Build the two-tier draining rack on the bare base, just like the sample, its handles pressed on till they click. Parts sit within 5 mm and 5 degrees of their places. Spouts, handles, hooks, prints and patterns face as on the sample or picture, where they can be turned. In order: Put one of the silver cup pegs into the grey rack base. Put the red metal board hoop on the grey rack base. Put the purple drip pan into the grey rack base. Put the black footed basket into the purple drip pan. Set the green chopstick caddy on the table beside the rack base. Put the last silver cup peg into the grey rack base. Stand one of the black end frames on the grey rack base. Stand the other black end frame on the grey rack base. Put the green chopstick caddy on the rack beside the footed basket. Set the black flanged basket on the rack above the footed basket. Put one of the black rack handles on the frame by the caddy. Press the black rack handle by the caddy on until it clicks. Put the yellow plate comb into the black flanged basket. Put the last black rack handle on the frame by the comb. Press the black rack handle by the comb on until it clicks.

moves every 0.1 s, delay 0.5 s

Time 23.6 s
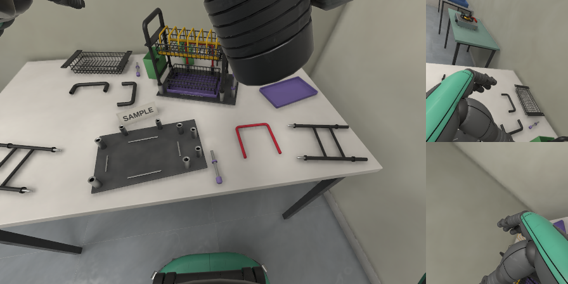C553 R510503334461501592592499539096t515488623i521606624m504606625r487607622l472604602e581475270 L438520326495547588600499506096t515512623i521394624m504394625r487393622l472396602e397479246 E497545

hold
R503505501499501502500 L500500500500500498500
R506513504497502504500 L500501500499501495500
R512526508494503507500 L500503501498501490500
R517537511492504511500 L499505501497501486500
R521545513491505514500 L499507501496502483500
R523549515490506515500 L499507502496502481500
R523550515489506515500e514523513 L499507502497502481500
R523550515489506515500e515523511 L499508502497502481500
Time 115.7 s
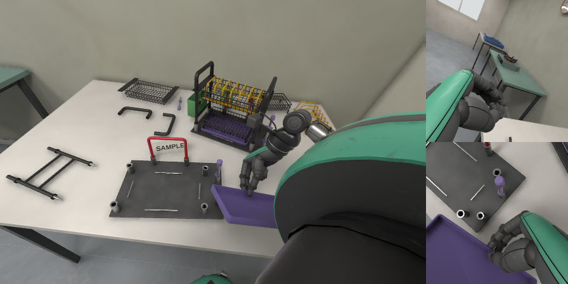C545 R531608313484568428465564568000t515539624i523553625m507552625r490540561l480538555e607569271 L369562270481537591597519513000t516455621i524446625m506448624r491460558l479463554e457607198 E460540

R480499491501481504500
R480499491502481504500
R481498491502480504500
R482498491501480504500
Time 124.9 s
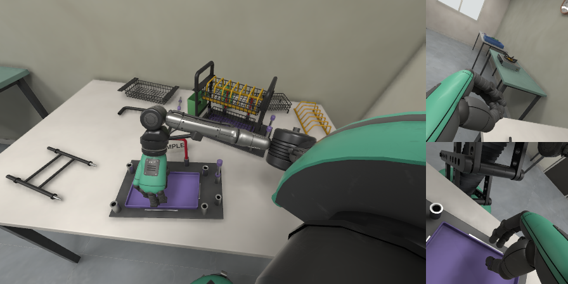C545 R473615319497599513487513402021t515529625i524565626m507565625r490540566l479539559e556574323 L369561270481537591597519513000t516455621i524446625m506448624r491460558l479463554e457607198 E460540

R512482528498519504500
R512482528498519503500
R512483529498520503500
R512483529498520503500
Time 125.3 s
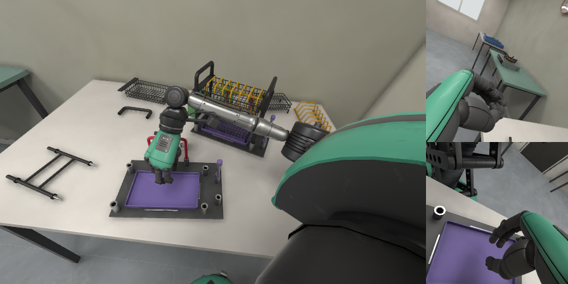C545 R478607330496599511460509409021t515529625i524565626m507565625r490540566l479539559e565569323 L369561270481537591597519513000t516455621i524446625m506448624r491460558l479463554e457607198 E460540

R512483529498519503500
R512483529498519503500
R512483529498520504500
R513484529498520504500
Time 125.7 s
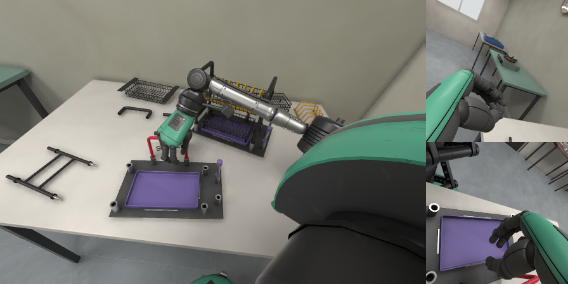C545 R483600341494599509436504423021t515529625i524565626m507565625r490540566l479539559e573565322 L369561270481537591597519513000t516455621i524446625m506448624r491460558l479463554e457607198 E460540

R513484530498520503500
R513484530498519503500
R513484530499519503500
R514485530499520503500
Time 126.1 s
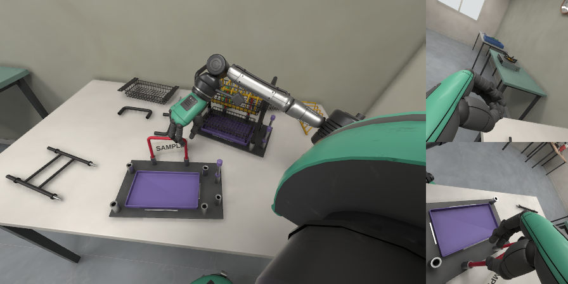C545 R487594352493599508420499441021t515529625i524565626m507565625r490540566l479539559e577561322 L369561270481537591597519513000t516455621i524446625m506448624r491460558l479463554e457607198 E460540

R514485530498520503500
R514484530498520503500
R514485531498519503500
R514485531499519503500
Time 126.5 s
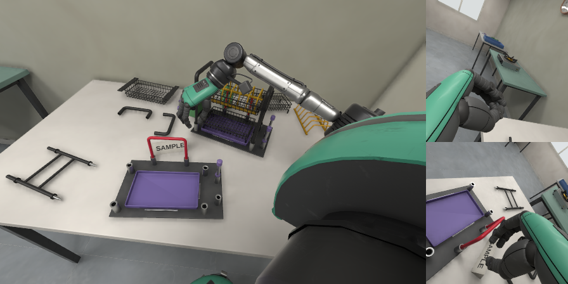C545 R493586365489599507405492468021t515529625i524565626m507565625r490540566l479539559e583555320 L369561270481537591597519513000t516455621i524446625m506448624r491460558l479463554e457607198 E460540

R514486531499520503500e506488499
R515485531499520504500e505488500
R515486531498520504500
R516486531498520503500
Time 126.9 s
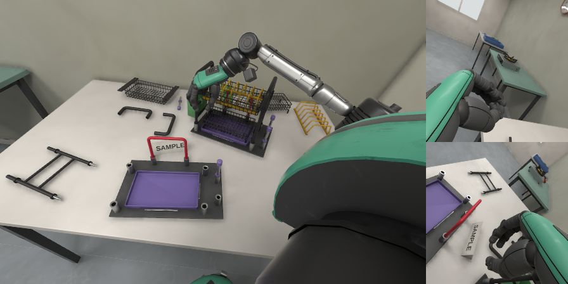C545 R499581376488599507401488493021t515529625i524565626m507565625r490540566l479539559e586553320 L369561270481537591597519513000t516455621i524446625m506448624r491460558l479463554e457607198 E460540

R516487531499520503500
R516487531499520503500
R516487531499520503500
R517487531498520503500
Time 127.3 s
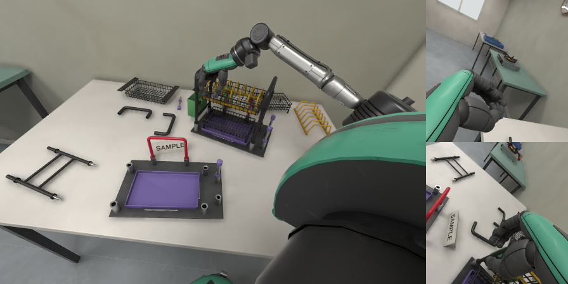C545 R505575389485599508403484520021t515529625i524565626m507565625r490540566l479539559e588548319 L369561270481537591597519513000t516455621i524446625m506448624r491460558l479463554e457607198 E460540

R517487531498520503500
R517488531499520503500
R518488530499520503500
R519488530499520503500
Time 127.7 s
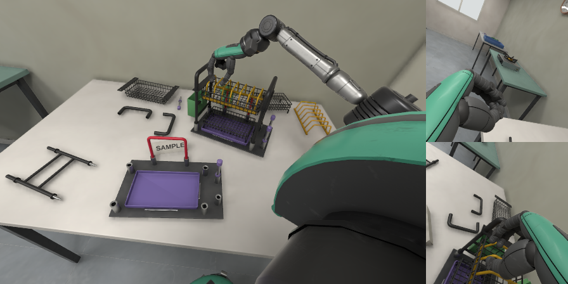C545 R511570401483598510414480547021t515529625i524565626m507565625r490540566l479539559e587547320 L369561270481537591597519513000t516455621i524446625m506448624r491460558l479463554e457607198 E460540

R518488530499520503500
R518489531499520503500
R518489530498520503500
R519489530498520503500
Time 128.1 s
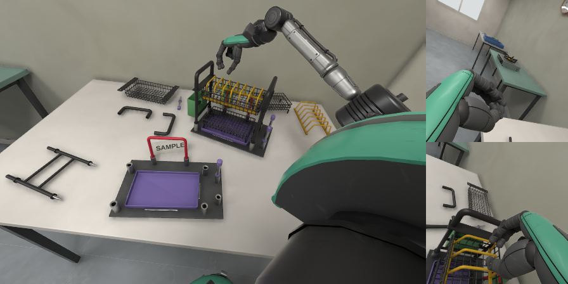C545 R518565414482598511431479569021t515529625i524565626m507565625r490540566l479539560e583548323 L369561270481537591597519513000t516455621i524446625m506448624r491460558l479463554e457607198 E460540

R519490529499519503500
R518491527499518503500
R515492523500515502500
R511494517500511501500
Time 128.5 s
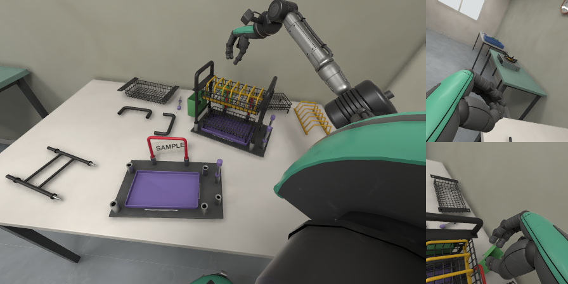C545 R527560428480597514457479588021t515529625i524565626m507565625r490540566l479539560e576547327 L369561270481537591597519513000t516455621i524446625m506448624r491460558l479463554e457607198 E460540

R506496510500507500500
R503498504
hold
hold
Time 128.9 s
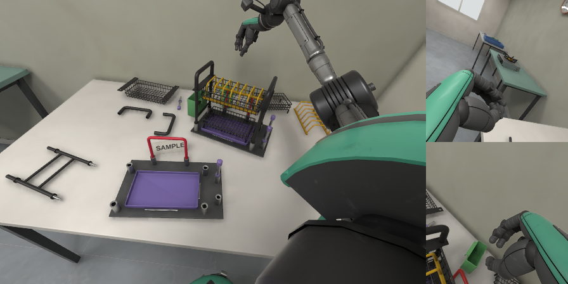C545 R534557439480597515481481596021t515529625i524565626m507565625r490540566l479539560e567543331 L369561270481537591597519513000t516455621i524446625m506448624r491460558l479463554e457607198 E460540

R500502500 L500503500
R499510501e498513502 L500510500e504508507
R499520501e495527503 L499520501e506518512
R498529501e494537504 L499527501499500499500e506525513
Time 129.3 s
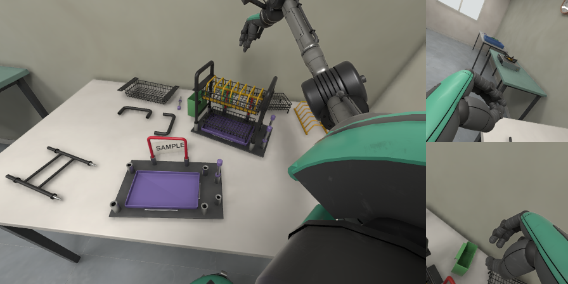C545 R536556442481597517489481598021t515529625i524565626m507565625r490540566l479539560e565542332 L369561270481537591597519513000t516455621i524446625m506448624r491460558l479463554e457607198 E460540

R499527501e496537504 L499527502e506524510
R500524500e496534503 L500524500e506523509
R501518498e496531504 L500519499e504523512
R501509498e495527505 L500513499e498523514
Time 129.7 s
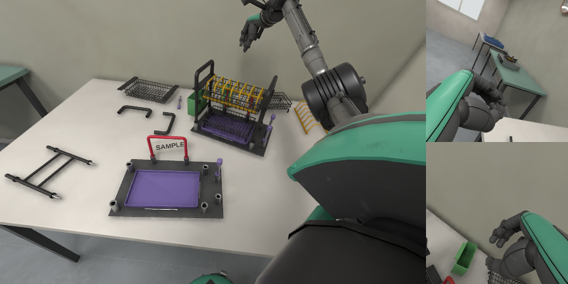C545 R537557442481597517489481598021t515529625i524565626m507565625r490540566l479539560e565544332 L369562269481537591597518513000t516455621i524446625m506448624r491460558l479463554e459606199 E460540

R501501499e496516504 L499506500e497514509
R501497499500501500500e497505502 Le498505503
R501495499
R500501498500500500500
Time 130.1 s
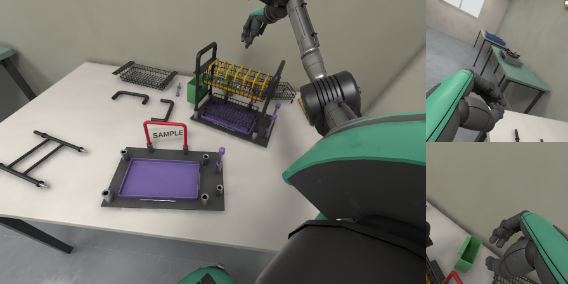C547 R541557438481597517490481598021t515529625i524565626m507565625r490540566l479539560e567547330 L372562266482538591598518512000t516455621i524446625m506448624r491460558l479463554e464605200 E460540

R500502500
hold
B499498500
B495492500
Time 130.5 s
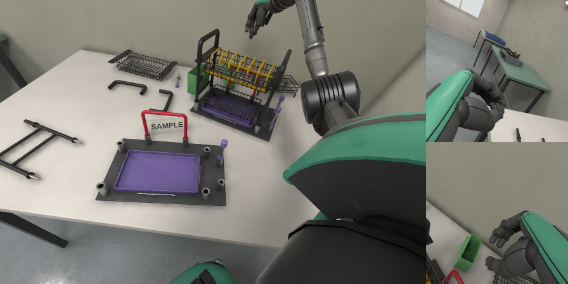C548 R542553436481597517491481598021t515529625i524565626m507565625r490540566l479539560e567547329 L373559265482538591598518512000t516455621i524446625m506448624r491460558l479463554e464605201 E460540

B489484500
B483476500
B479470500
B475464500
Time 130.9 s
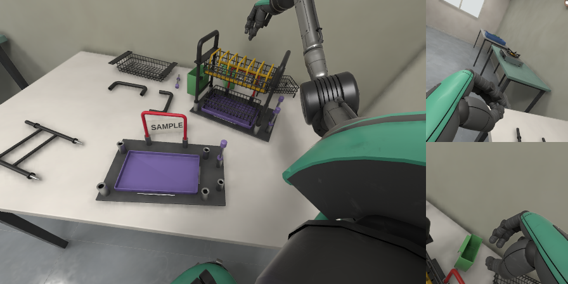C548 R542553436481597517490481598021t515529625i524565626m507565625r490540566l479539560e567547329 L373560265482538591598518512000t516455621i524446625m506448624r491460558l479463554e465605201 E460540

B473461500
B472459500
B472459500
B472459499
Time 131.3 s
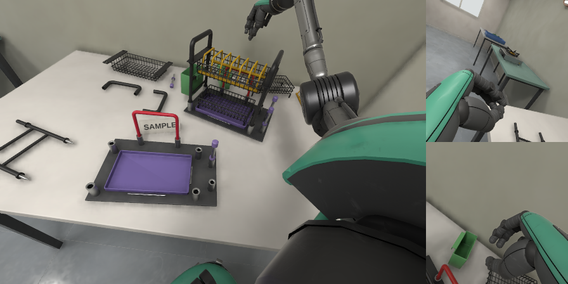C548 R542553436481597517490481598021t515529625i524565626m507565625r490540566l479539560e565547329 L373560265482538591598518512000t516455621i524446625m506448624r491460558l479463554e463605201 E460540

B473462499
B476466500
B480472500
B485478500
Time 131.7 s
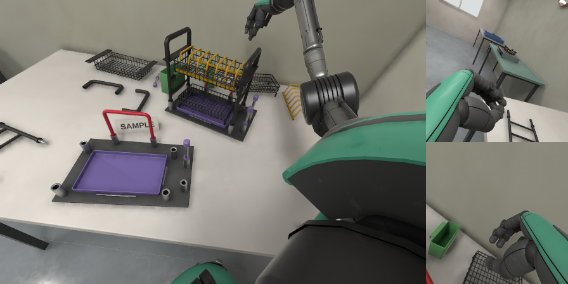C548 R542553436481597517490481598021t515529625i524565626m507565625r490540566l479539560e566547329 L373560265482538591598518512000t516455621i524446625m506448624r491460558l479463554e464605201 E460540

B490486500
B495493500
hold
hold
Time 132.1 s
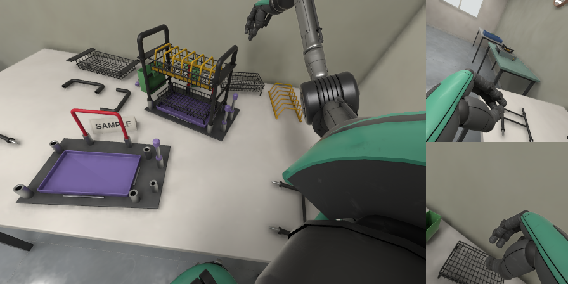C548 R542553436480597517490481598021t515529625i524565626m507565625r490540566l479539560e564547329 L373560265481538591598518512000t516455621i524446625m506448624r491460558l479463554e462605201 E460540

hold
hold
hold
R501508500
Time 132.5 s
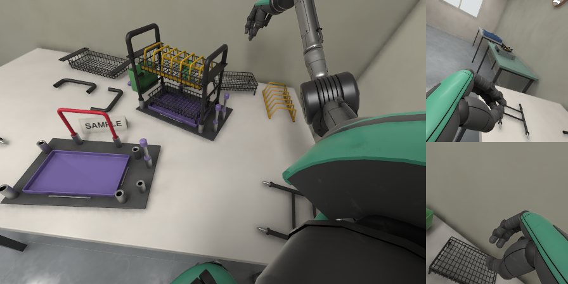C548 R542553436480597517490481598021t515529625i524565626m507565625r490540566l479539560e566547329 L373560265481538591598518512000t516455621i524446625m506448624r491460558l479463554e464605201 E460540

R500519500
R500534501
R500545501501499500500
R500553501
